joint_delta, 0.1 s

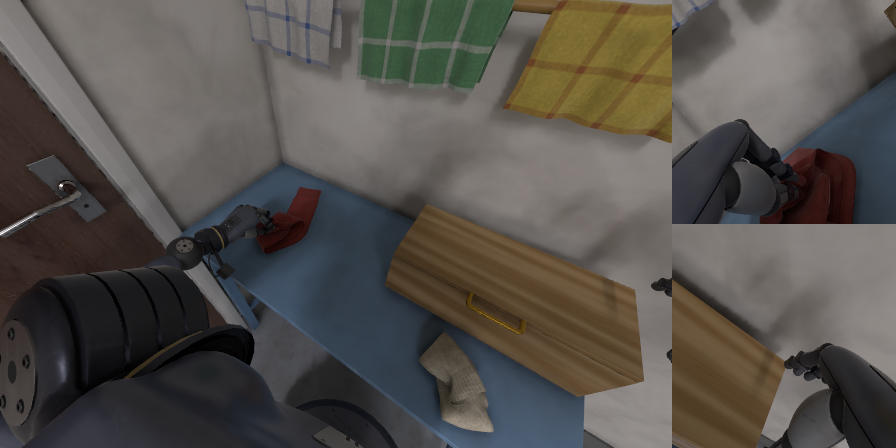R joints 69 64 -54 125 -119 88 -126, 499 -260 233, 0 0 -100, 100 0 0, 96, tips 15 -12 123, 21 106 124, 4 106 125, -13 107 122, -28 104 102. L joints 135 146 -145 114 -68 18 112, 394 467 51, 64 -5 -76, -76 7 -65, 0, tips 14 -38 125, 21 -49 125, 4 -51 126, -13 -47 122, -28 -49 110. Torso joints 635. Base. Head 35 48. Camera 115 45 585, 55 38 -74, 57 -82 0

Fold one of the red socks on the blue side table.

L487485492508491480518501t504475490i499513494m501506497r500499500l500499500 B500500500
